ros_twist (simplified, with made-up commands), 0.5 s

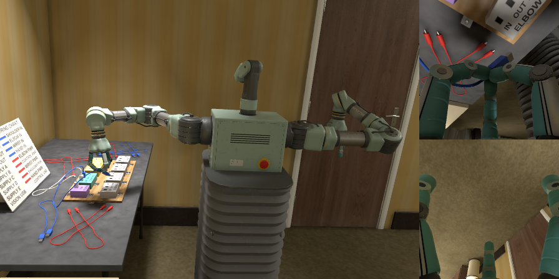R 232 -474 274, 0 0 -100, 100 0 0, 142, tips 0 -82 147, 71 41 147, -71 41 147. L 152 584 150, -16 -13 -98, 87 -49 -7, 1, tips 0 8 130, 8 -2 133, -9 -3 133. Base. Camera -1247 273 719, 96 -10 -27, -8 -99 7

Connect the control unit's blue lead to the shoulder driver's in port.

right_twist: {linear: {x: 0.000, y: -0.001, z: 0.000}, angular: {x: 0.00, y: 0.00, z: 0.00}}
right_gripper: {position: 0.142}
right_thumb: {thumb_x: 0.000, thumb_y: 0.000, thumb_z: 0.000}
right_index: {index_x: 0.000, index_y: 0.000, index_z: 0.000}
right_middle: {middle_x: 0.000, middle_y: 0.000, middle_z: 0.000}
left_twist: {linear: {x: 0.176, y: -0.004, z: -0.003}, angular: {x: 0.52, y: 0.42, z: 0.59}}
left_gripper: {position: 0.000}
left_thumb: {thumb_x: 0.000, thumb_y: 0.000, thumb_z: 0.000}
left_index: {index_x: 0.000, index_y: 0.000, index_z: 0.000}
left_middle: {middle_x: 0.000, middle_y: 0.000, middle_z: 0.000}
cmd_vel: {linear: {x: 0.000, y: 0.000}, angular: {z: 0.000}}
